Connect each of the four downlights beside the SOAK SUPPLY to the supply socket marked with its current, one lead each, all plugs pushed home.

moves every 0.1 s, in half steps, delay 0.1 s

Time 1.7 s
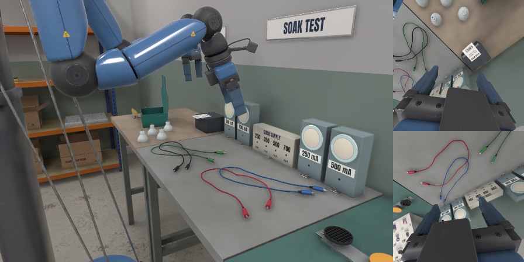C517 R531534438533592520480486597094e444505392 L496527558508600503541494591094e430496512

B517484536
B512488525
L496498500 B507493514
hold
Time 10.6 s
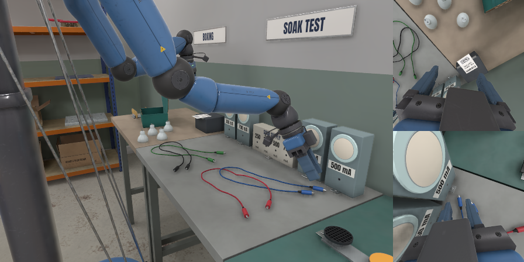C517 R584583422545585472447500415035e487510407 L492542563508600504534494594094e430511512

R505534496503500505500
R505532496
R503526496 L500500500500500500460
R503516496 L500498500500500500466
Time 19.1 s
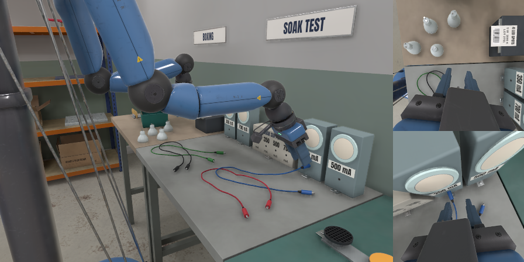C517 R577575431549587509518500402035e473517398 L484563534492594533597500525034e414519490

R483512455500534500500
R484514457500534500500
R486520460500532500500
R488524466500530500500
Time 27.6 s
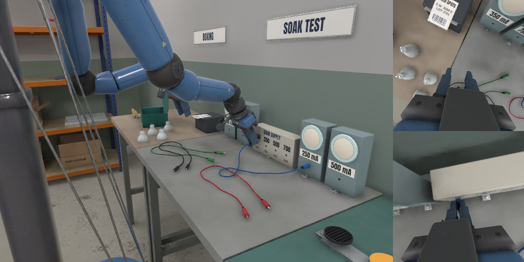C517 R556583497545587522544500410010e480507427 L487563533525594523566500425034e401521486

R499502498500500500524
hold
hold
R498502496499502503500
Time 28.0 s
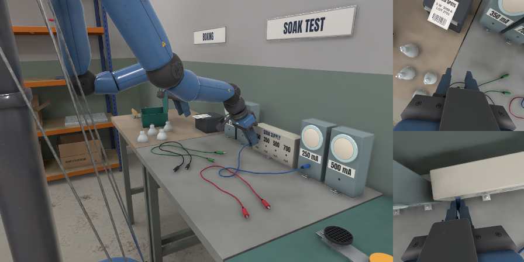C517 R556583497545586522545500410016e480507426 L487563533525594523566500425034e400521486

hold
R500498500500500500500
R495490498 L503500501501504497500
R489472494500504500500 L505500502503512496500
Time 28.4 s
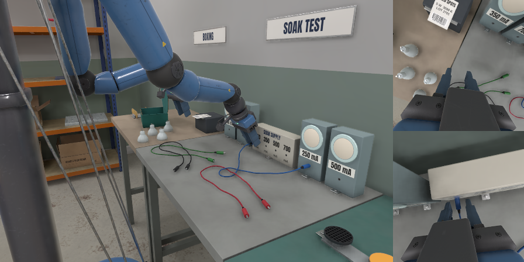C517 R555584497545587522544500410034e480507426 L487563533525594523566500425034e400521486

R480462490500512500500 L508498503504518494500
R473464486500524500500 L511498504506526493500
R468476484499532503500 L512498503505530491500
R464488484499536503500 L513498505505532491500
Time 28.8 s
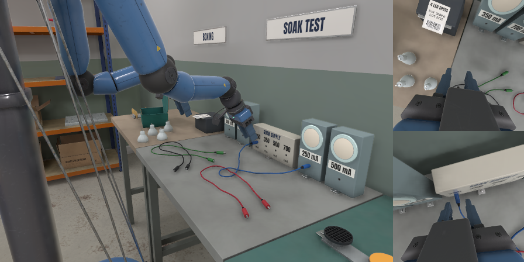C517 R551576494547587516532500405034e475510423 L489562534533592521553500415034e399521485

R460500481498536501500 L515498504505530491500
R458504482498536501500 L515498504505530491500
R458504482499536503500 L512498503503526492500
R456506481501536502500 L507498501501520493500
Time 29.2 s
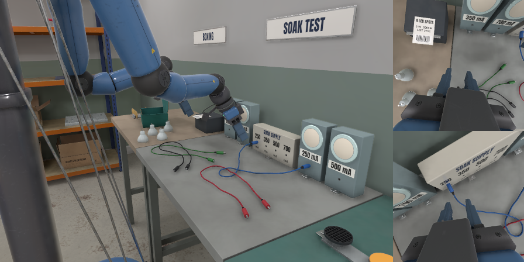C517 R543576491548588504509500400034e471511423 L492562534543589516534500406034e399521485

R456508481501536502500 L504498500502512495500
R456508481499536503500
R457506483499534503500
R457506483501534502500
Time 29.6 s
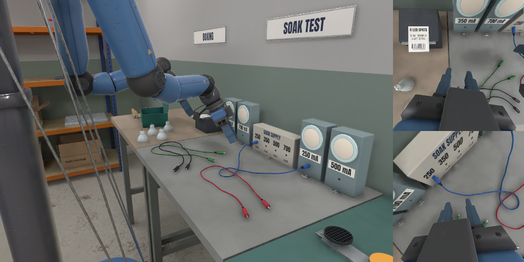C517 R532577487546588489478500402034e467512424 L493562535547587512524500403034e398521485

R456508481502536504500
R456508481502536504500
R457508483501536502500
R455510484501536502500
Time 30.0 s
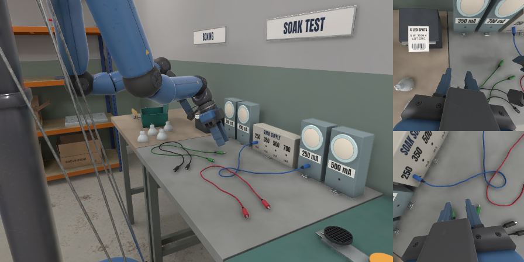C517 R522579483540589479453500412034e465512424 L493562535547587512525500403034e398521485

R456510486501534502500
R457510485501534502500
R465510486501530502500
R473508489501520502500
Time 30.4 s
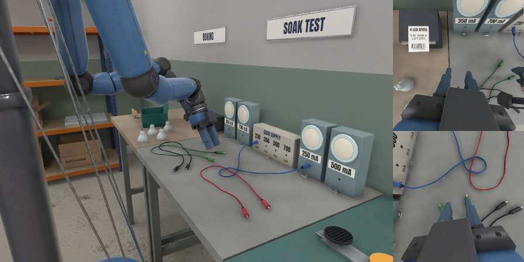C517 R514581480533590471434500425034e464512425 L493562535547587512525500403034e398521485

R484504494501512502500
R492500497
R497500499500502500500
hold
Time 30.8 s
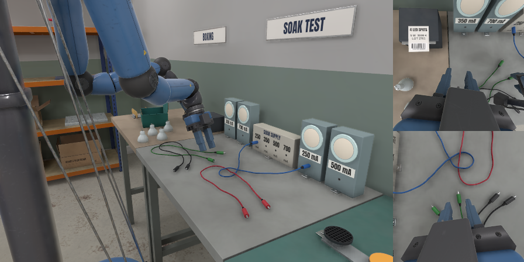C517 R510582478529590468426500433034e463512425 L493562535547587512525500403034e398521485

hold
hold
R503514496500500500491
R507530492
R509534491
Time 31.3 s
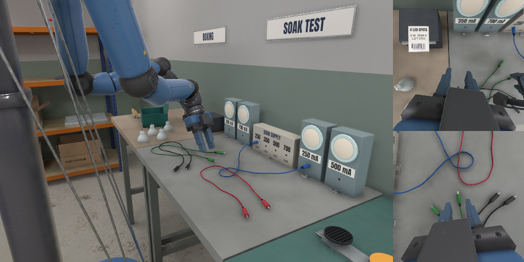C517 R510585478529590468426500433034e464512425 L493562535547587512525500403034e398521485

R507530492
R504524494
R503516496
R501508497
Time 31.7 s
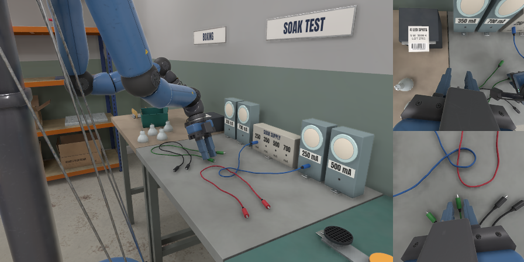C517 R512591476529590468426500433025e465512426 L493562535547587512525500403034e398521485

hold
hold
R500500500500500500475
hold
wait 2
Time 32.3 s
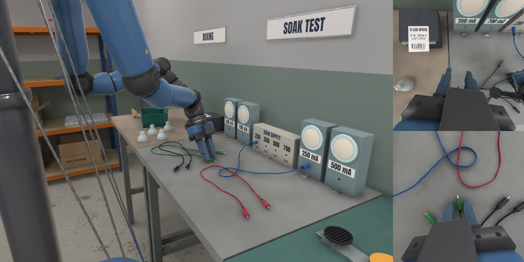C517 R512591476529590468426500433025e465512426 L493562535547587512525500403034e398521485

hold
hold
R499498498
R500480500500496500500
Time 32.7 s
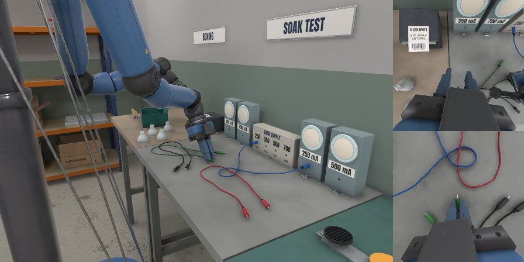C517 R512591476529590468426500433010e465512426 L493562535547587512525500403034e398521485

R503460501500490500500
R512448497500480500500
R522448490498470501500 L501500497500502500500
R538462482498466501500 L511508481500506500500
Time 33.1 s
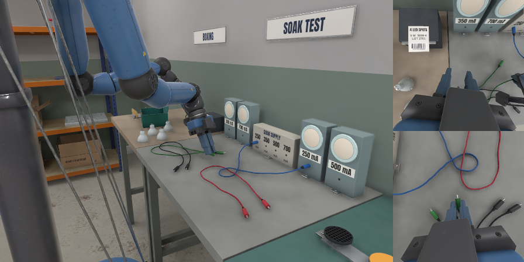C517 R513584476531590471432500427010e463514422 L493562535547587512525500403034e398521485

R553478477500464500500 L524518462500512500500
R559488475500464500500 L536526445500520500500
R561494474499464498500 L544532433499526498500
R561496474499464498500 L549536426499528498500
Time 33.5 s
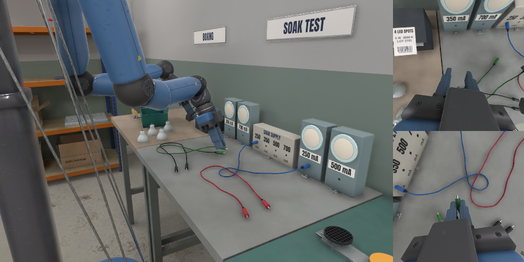C517 R523578471537590480453499412010e462516414 L497566527548587508516500401034e399521485

R559496475502464499500 L548538422500528500500
R559496475502464499500 L548536422499528498500
R558494473499464498500 L548536424499528498500
R558494473499464498500 L545536426499528498500
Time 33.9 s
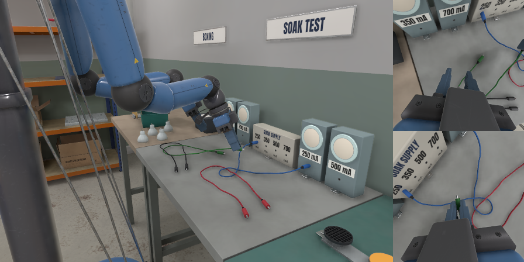C517 R536578466542590491479500402010e463518408 L508574511549587497495500400034e404520487

R559496475500464500500 L543532431499526498500
R559496475500464500500 L534524444499520498500
R557496475499466498500 L522516463500514500500
R557502480499466498500 L511508481
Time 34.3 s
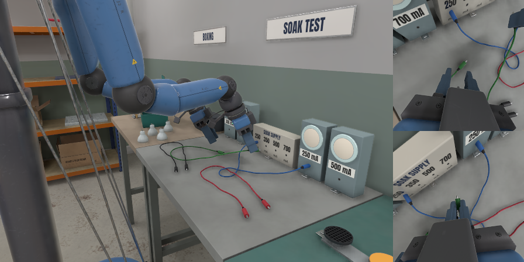C517 R551577459543590504510500400010e466518404 L518581495549587488475500403034e412520488

R558510488500464500500
R551522500500464500500 L499500498
R543530511500468500500
R535526514500478500500
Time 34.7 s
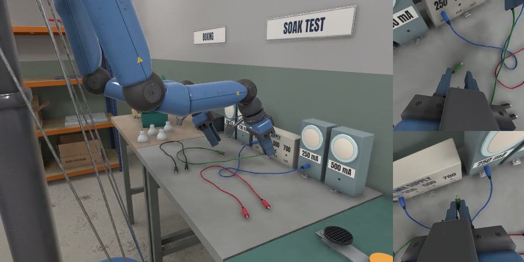C517 R561579457541590514533500405010e471516405 L519582493548587487473500404034e413520488

R529514515500486500500
R516506510
R504502505500498500500
R500500500
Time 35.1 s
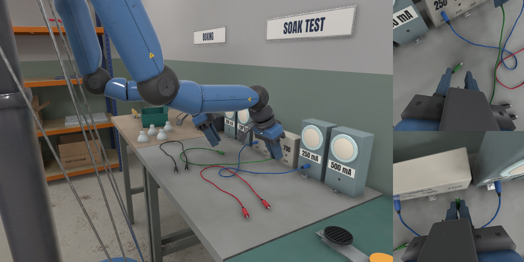C517 R568583460539590519544500410010e478514408 L519582493548587487474500404034e413520488

hold
hold
hold
R505500502
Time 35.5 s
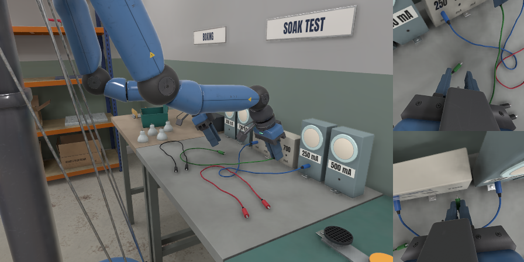C517 R568583460539590519544500410010e478514408 L519582493548587487474500404034e412520488

R511500504
R511500504
R509500505
R509500505
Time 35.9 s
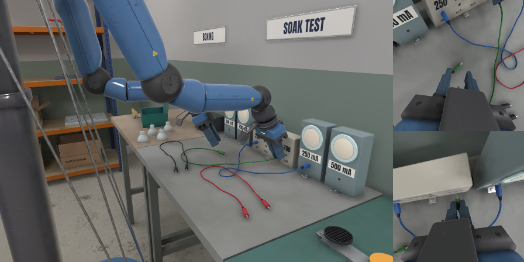C517 R570584461539590519544500410010e481513409 L519582493548587487474500404034e413520488

R511498506499498498500
R514496507
R517494508501500497500
R524492513504500494500
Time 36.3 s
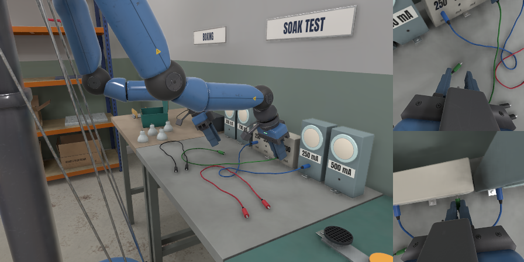C517 R571584461538591518544499410010e482512410 L518582493548587487473500404034e413520488

R533490518
R538488520505500491500
R543486522507500488500
R549484524
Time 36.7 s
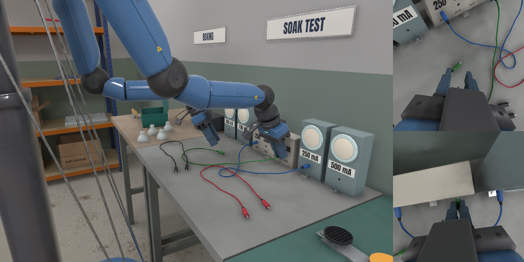C517 R572583462538591519544500410010e485510411 L518582493548586487473500404034e412520487

R551482525507500486500 L506504504
hold
hold
hold
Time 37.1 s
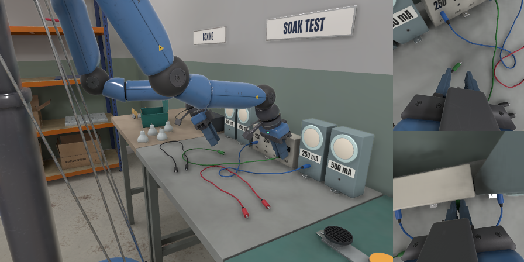C517 R573583462538591519544500410010e486510412 L518581493548586487473500404034e412520487

R533486518506500489500
R523492511505500491500
R511494506502500495500
R505498502501500497500
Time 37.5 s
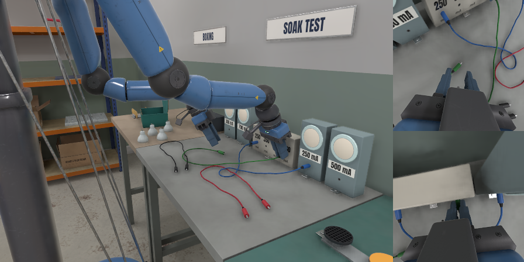C517 R573583462538591519544500410010e485510411 L518582493548587487474500404034e413520488

R501500502
R500502500502500499500
hold
R499502498500500500500
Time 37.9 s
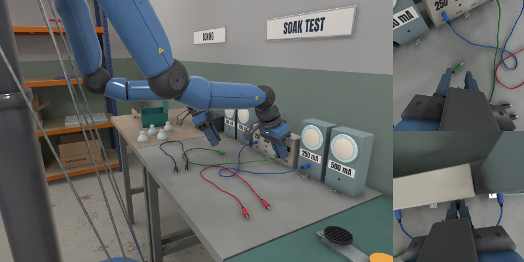C517 R573584462539590519544500410010e484511411 L519582494548587487474500404034e413520488

hold
R497502499
R497502499500500500525
hold
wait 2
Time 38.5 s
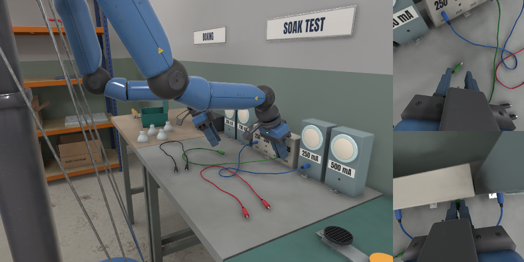C517 R573584462539590519544500410010e484511411 L519582494548587487474500404034e413520488

hold
R500498500
R497494499 L500500500500502500500
R490474494 L500500500500508500500
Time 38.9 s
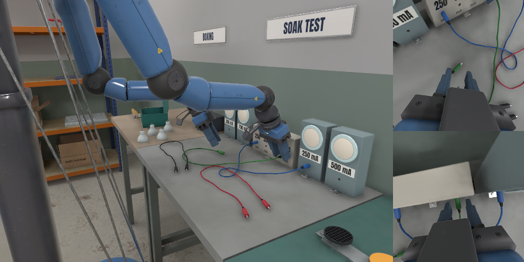C517 R572584462539590519544500410035e483511410 L519582494548587487473500404034e413520488

R483454483500498500500 L503498501500514500500
R481446456500496500500 L504498503500522500500
R482448429501494497500 L502498504500528500500
R487458411501492497500 L502500504500532500500
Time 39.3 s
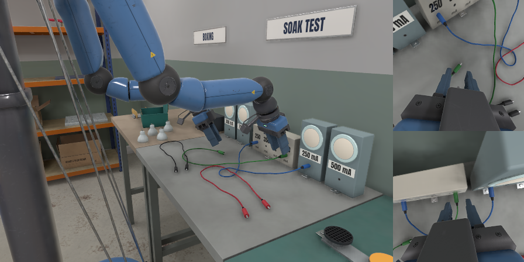C517 R569574455539590520546500411035e475516403 L519582494546587480461500408034e416519489

R492466402501490497500 L504498505500532500500
R496468398501492497500 L504500503500532500500
R494468399502492499500 L504500505500532500500
R494470399502492499500 L503500505500532500500
